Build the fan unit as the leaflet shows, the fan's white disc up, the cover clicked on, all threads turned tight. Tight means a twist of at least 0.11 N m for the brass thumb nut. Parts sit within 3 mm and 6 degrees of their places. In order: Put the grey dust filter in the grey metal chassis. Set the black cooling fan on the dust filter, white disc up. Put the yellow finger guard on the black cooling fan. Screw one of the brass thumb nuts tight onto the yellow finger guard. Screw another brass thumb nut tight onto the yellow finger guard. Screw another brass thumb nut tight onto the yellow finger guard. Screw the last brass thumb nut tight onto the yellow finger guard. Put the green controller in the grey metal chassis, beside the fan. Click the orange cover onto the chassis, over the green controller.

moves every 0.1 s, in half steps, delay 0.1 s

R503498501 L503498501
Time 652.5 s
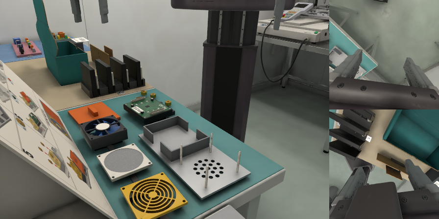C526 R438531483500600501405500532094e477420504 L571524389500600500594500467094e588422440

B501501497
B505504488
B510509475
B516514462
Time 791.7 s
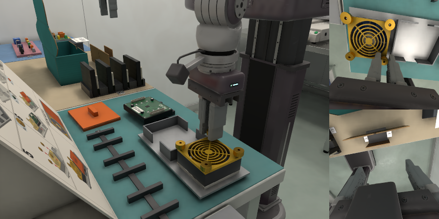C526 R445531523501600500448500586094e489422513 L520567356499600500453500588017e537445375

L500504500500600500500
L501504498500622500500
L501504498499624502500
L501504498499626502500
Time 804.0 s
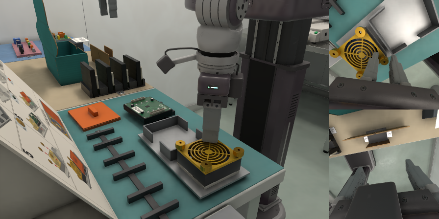C526 R445531523501600500448500586094e489421514 L520567356499600500504500600027e537445375

L502498501500420500484
L502498501500452500500
hold
hold
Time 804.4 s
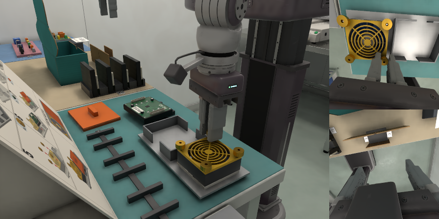C526 R445531523501600500448500586094e489421514 L520567356499600500456500590017e537445375

hold
L502500501500500500492
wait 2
L502500501500550500500
L502500501500600500500
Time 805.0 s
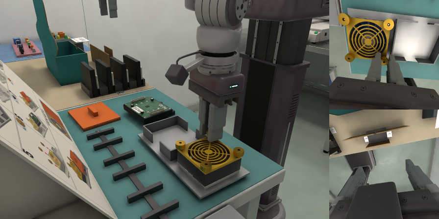C526 R445531523501600500448500586094e489421514 L520567356499600500467500594017e537445375

L502498501500624500500
L502498501500624500500
L503498499500624500500
L503498499499624502500
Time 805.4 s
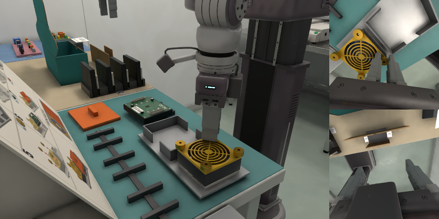C526 R445531523501600500448500586094e489421514 L520567356499600500552500585017e538445375

L503498499499626502500
L503498499499624502500
L503498499498626499500
L501498498497626501500
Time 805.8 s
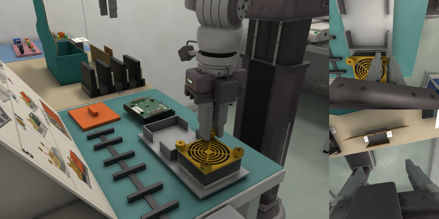C526 R445531523501600500448500586094e489421514 L520567356499600500599501512017e538445375

L501498498499626502500
L501498498500624500500
L501498498499624502500
L501498498499624502500
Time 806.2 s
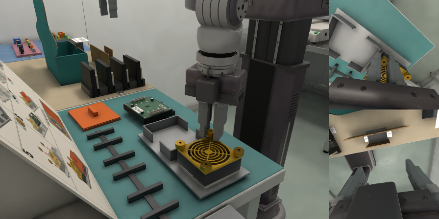C526 R445531523501600500448500586094e489421514 L520567356499600501571501430017e538445375

L500498500499624502500
L500498500499624502500
L500498500499626502500
L500498500499626502500
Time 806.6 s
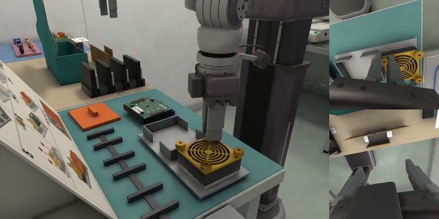C526 R445531523501600500448500586094e489421514 L520567356500600501490500401017e538445375

L500498500497626501500
L500498500497624501500
L499498502499624502500
L499498502500624500500
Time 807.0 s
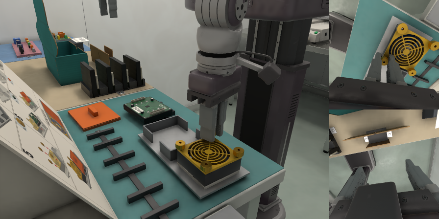C526 R445531523501600500448500586094e489421514 L520567356500600500416500446017e538445376

L499498502500626500500
L501498503499622502500
L501498503499606502500
L501498503500582500510
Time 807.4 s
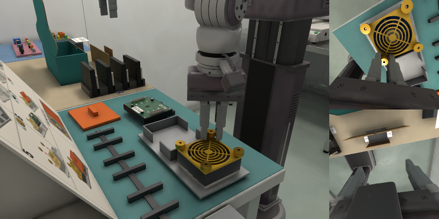C526 R445531523501600500448500586094e489421514 L520568356500600499404500527017e538445376

L501498503500548500509
L502498501
hold
hold
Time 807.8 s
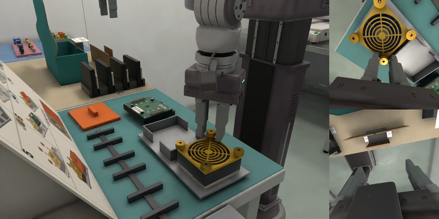C526 R445531523501600500448500586094e489421514 L520567356500600499412500547026e538445376

hold
L502498501500450500500
L502498501500400500500
L502498501500376500500
L502500501500376500500
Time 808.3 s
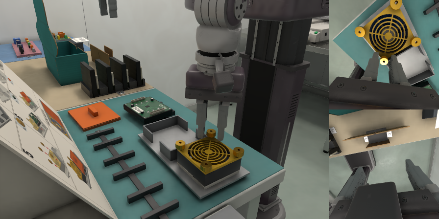C526 R445531523501600500448500586094e489421514 L520567356500600500400500503026e538445376

L502500501500376500500
L502498501500376500500
L502498501500374500500
L502498501502374501500
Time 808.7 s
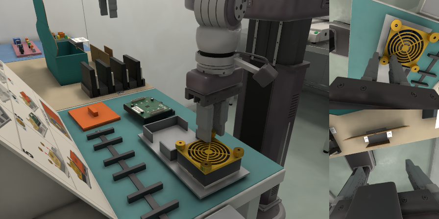C526 R445531523501600500448500586094e489421514 L520567356500600500435500424026e538445376

L502498501502376501500
L503498499500376500500
L502500501500376500500
L502500501500374500500
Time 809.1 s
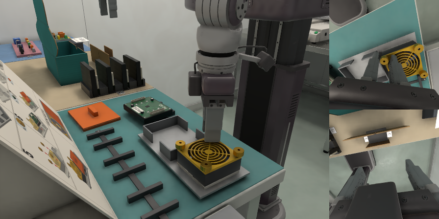C526 R445531523501600500448500586094e489421514 L520567356499600500519500402026e538445376

L502498501500374500500
L502498501502376501500
L502498501502376501500
L502498501500376500500
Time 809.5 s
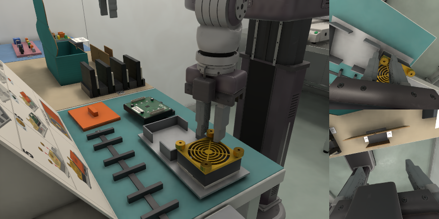C526 R445531523501600500448500586094e489421514 L520567356499600500588501453026e538445375

L502498501500376500500
L502498501500376500500
L502500501502376501500
L500500500502374501500
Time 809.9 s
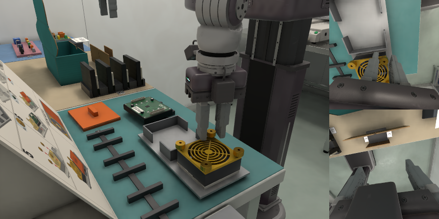C526 R445531523501600500448500586094e489421514 L520567356499600500592501540026e538445375

L501498498500374500500
L503498499500376500500
L504498502500376500500
L504498502500378500500
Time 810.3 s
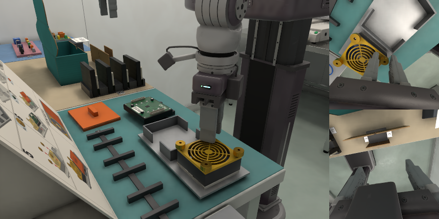C526 R445531523501600500448500586094e489421514 L520567356499600500526501597026e538445375

L502498501500394500500
L502500501500420500485
L502500501500454500500
L502498501500482500500
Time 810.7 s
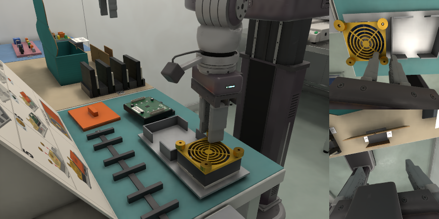C526 R445531523501600500448500586094e489421514 L520567356499600500459500591017e537445375

hold
hold
L502498501500500500493
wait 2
L502498501500550500500
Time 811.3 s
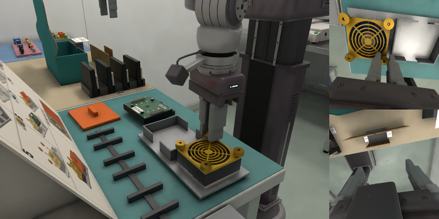C526 R445531523501600500448500586094e489421514 L520567356499600500456500590017e537445375

L502498501500600500500
L502498501500624500500
L502498501500624500500
L502498501500624500500
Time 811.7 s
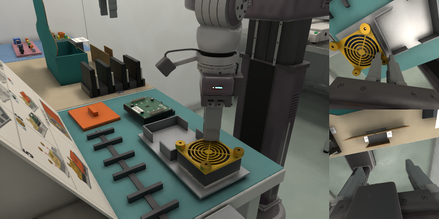C526 R445531523501600500448500586094e489421514 L520567356499600500533501595017e537445375

L502498501500624500500
L502498501500624500500
L502498501500626500500
L500498500500626500500
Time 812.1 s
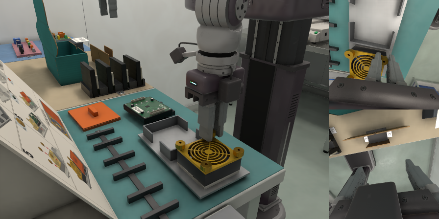C526 R445531523501600500448500586094e489421514 L520567356499600500594501534017e538445375

L500498500500624500500
L500498500500624500500
L500498500500626500500
L500498500499626502500
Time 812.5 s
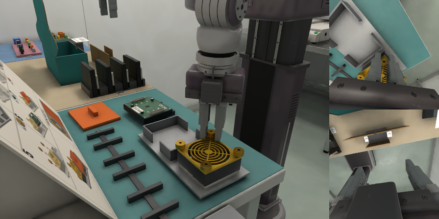C526 R445531523501600500448500586094e489421514 L520567356500600500585500448017e537445375

L500498500499626502500
L500498500500624500500
L500498500500624500500
L500498500499626502500
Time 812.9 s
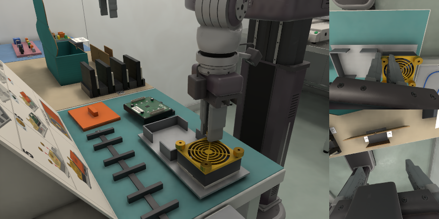C526 R445531523501600500448500586094e489421514 L520568356500600500512500401017e538445375

L500498500499626502500
L500498500499626502500
L500498500499624502500
L500498500499624502500
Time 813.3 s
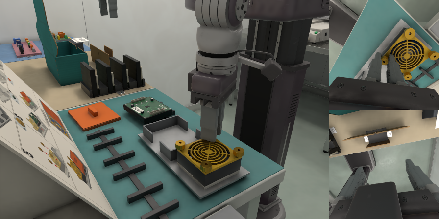C526 R445531523501600500448500586094e489421514 L520568356500600500430500429017e538445375

L500498500499624502500
L500498500497626501500
L500498500499622502500
L500498500499606502500
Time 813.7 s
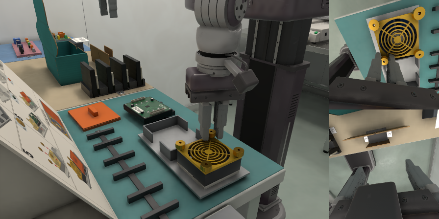C526 R445531523501600500448500586094e489421514 L520568356500600500400500510017e538445375

L502498501499582502510
L502498501499546502500
L502498501500518500500
hold
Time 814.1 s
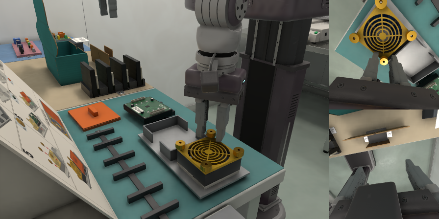C526 R445531523501600500448500586094e489421514 L520567356499600500412500547027e538445376

hold
hold
L504498502500450500500
L502498501500400500500
L502500501500376500500
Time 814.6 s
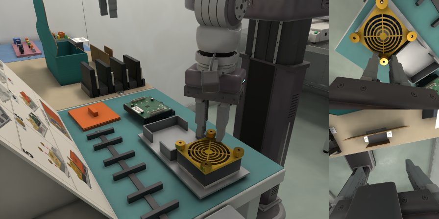C526 R445531523501600500448500586094e489421514 L520567356500600500403500526027e538445376

L502500501500374500500
L502498501500374500500
L502498501500376500500
L502498501502376501500
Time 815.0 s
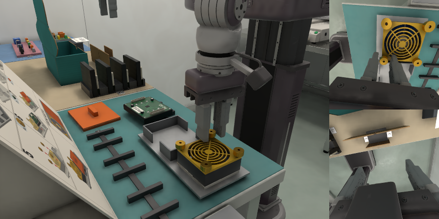C526 R445531523501600500448500586094e489421514 L520567356500600500420499441027e538445376

L502500501502374501500
L502498501500374500500
L502498501500376500500
L502498501500376500500
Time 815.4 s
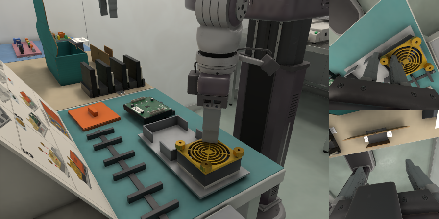C526 R445531523501600500448500586094e489421514 L520567356499600500497500400027e538445375

L502500501502376501500
L502498501502376501500
L503498499500374500500
L502498501501374498500
